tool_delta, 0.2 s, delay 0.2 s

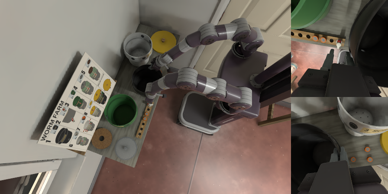R 22 1150 603, -47 87 17, 34 0 94, 9. L 17 1171 353, -1 100 0, 34 0 94, 36. Base. Camera 1310, -2 95 30, 100 2 0

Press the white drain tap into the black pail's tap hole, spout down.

R526501498501500498491 L501500500500500500501 B500500500
